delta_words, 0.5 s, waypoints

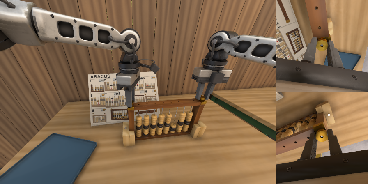R 280 199 348, 0 100 0, 100 0 -3, 25. L -29 200 309, 0 100 0, -25 0 -97, 23. Base. Head 17 27. Camera 419, 0 45 89, 100 0 0

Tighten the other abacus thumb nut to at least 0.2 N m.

R right 0 cw 53 close 25 L right 0 cw 54 close 23 B500500500 E499500
